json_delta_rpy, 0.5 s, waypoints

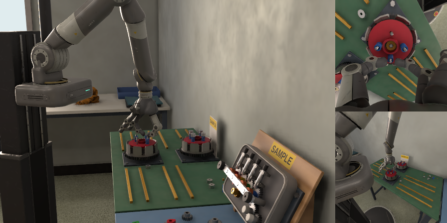R 374 228 101, 0 0 -100, -95 31 0, 17, tips 0 -22 158, 30 124 157, 0 19 160, -30 124 157. Base. Camera 1012 -1365 594, -31 93 -22, 95 32 -1

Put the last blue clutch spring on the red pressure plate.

{"arm": {"position": {"x": 8.6, "y": -5.7, "z": 44.7}, "rotation": {"roll": 0.0, "pitch": -0.1, "yaw": -1.4}, "grip": 0.15, "thumb": {"thumb_x": 0.0, "thumb_y": -2.0, "thumb_z": 0.0}, "index": {"index_x": 0.0, "index_y": 0.5, "index_z": -0.6}, "middle": {"middle_x": 0.0, "middle_y": 3.0, "middle_z": 0.0}, "ring": {"ring_x": 0.0, "ring_y": 0.5, "ring_z": -0.4}}}
